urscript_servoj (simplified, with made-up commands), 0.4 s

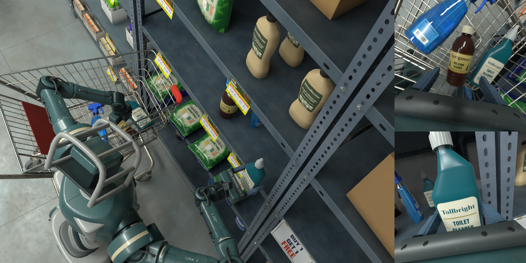R joints 115 52 -123 133 2 -86 -71, 535 -228 1074, 99 -17 -1, -17 -99 0, 83. L joints 14 80 -48 107 67 -60 -43, 326 433 679, 4 2 -100, 95 31 4, 93. Torso joints 324. Base. Camera -58 -551 2522, 32 36 -88, 82 -56 7
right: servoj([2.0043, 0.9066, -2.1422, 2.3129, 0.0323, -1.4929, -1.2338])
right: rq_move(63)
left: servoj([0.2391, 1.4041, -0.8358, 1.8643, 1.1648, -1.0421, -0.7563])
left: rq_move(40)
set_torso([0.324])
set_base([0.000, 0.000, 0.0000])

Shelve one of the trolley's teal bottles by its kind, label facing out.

right: servoj([1.9549, 0.8196, -2.1110, 2.1151, 0.0363, -1.3974, -1.2225])
right: rq_move(93)
left: servoj([0.2383, 1.4048, -0.8361, 1.8643, 1.1650, -1.0404, -0.7564])
set_base([0.000, 0.000, 0.0001])
